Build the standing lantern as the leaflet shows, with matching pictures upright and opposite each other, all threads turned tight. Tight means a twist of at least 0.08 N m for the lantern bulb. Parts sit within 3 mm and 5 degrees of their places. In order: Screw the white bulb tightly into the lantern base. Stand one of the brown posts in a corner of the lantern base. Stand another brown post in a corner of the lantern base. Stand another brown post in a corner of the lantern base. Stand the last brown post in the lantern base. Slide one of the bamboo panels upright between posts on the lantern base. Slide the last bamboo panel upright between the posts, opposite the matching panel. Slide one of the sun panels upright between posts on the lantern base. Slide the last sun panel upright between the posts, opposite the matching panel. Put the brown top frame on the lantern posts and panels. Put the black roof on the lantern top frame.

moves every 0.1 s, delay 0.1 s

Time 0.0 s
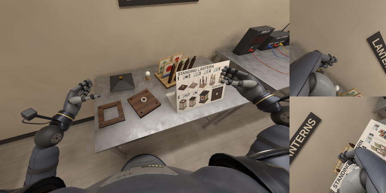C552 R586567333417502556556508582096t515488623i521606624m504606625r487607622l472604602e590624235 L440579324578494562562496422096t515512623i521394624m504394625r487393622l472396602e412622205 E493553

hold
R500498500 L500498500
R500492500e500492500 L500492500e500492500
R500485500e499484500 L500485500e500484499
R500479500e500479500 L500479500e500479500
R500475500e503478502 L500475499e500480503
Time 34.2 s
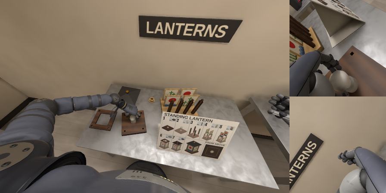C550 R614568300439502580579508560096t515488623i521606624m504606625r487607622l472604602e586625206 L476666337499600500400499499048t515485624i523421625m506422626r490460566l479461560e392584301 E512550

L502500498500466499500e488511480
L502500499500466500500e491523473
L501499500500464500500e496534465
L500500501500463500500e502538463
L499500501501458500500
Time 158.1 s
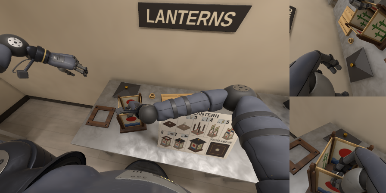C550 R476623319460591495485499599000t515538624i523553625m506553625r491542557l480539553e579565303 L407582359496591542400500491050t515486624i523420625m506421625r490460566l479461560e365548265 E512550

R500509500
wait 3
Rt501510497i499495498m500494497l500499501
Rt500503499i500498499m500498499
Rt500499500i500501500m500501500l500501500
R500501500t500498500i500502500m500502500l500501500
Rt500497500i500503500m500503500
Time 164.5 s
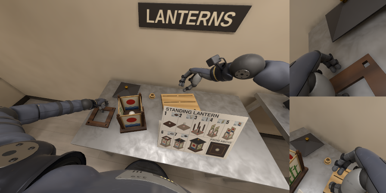C550 R547583336459591494486500599022t515528624i524565625m506565625r490540566l478539559e630540260 L414671361500600500486500401052t515486624i523420625m506419625r490460566l479461560e376573285 E512550

L500502499t500496500i500505500m500505500
Lt500496500i500505500m500505500
Lt500496500i500505500m500505500
Lt500496500i500505500m500505500
Lt500496500i500505500m500505500
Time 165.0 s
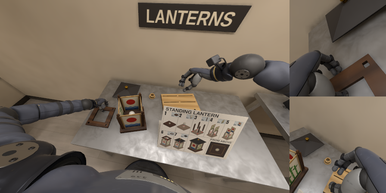C550 R547583336459591494486500599022t515528624i524565625m506565625r490540566l478539559e630541260 L414671361500600500486500401040t515482624i523426626m506427625r490460566l479461560e375573285 E512550

Lt500496500i500506500m500505500
Lt500496500i500506500m500505500
Lt500495500i500506500m500499500
Lt500500499i500506500m500499500
Lt500492499i500505499m500505499
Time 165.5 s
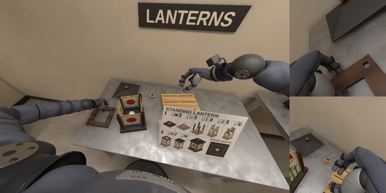C550 R547583336459591494486500599022t515528624i524565625m506565625r490540566l478539559e630541260 L414671362500600500486500401034t515480625i524432626m506430626r490460566l479461560e375573285 E512550

L500501499t502478494i499511496m500512496r500500497l500500498
L500493499t503466489i498516494m499516494l501500497
L500482499t503464487i497517494m499516493r500500497
L500476500t503464487i497518494m499517493r500500497l501499497
L500477500r500500497
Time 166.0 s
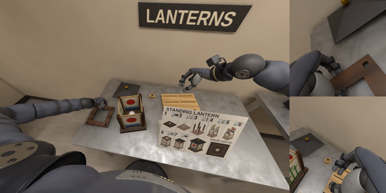C550 R547583336459591494486500599022t515528624i524565625m506565625r490540566l478539559e630540260 L414665361500600500486500401030t515478624i523433625m506433625r490460562l479461556e374569283 E512550

L500486500r500500497l500500498
Lr500500497l500500498
hold
Lr500499497l500499498
Ll502502501
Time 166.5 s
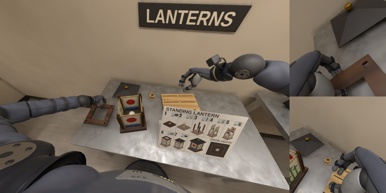C550 R547583336459591494486500599022t515528624i524565625m506565625r490540566l478539559e630540260 L414662361500600500486500401030t515478624i523433625m506433625r490459558l479460553e373567283 E512550

hold
hold
L500499499499500500500
hold
hold
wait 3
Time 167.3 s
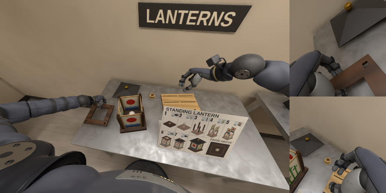C550 R547583336459591494486500599022t515528624i524565625m506565625r490540566l478539559e630540260 L414662361500600500486500401030t515478624i523433625m506433625r491459557l480462554e373567283 E512550

hold
L500487500
L501473500
L502460500500499501500
L503452500499497501500
L505447500499496500500
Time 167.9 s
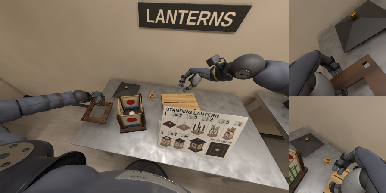C550 R547583336459591494486500599022t515528624i524565625m506565625r490540566l478539559e630540260 L415646361499600500488500401030t515478624i523433625m506433625r491459557l480462554e370561279 E512550

L508447500499496500500
L512448500499496500500
L517449500499495500500
L523452499499495500500
L530456499498495500500
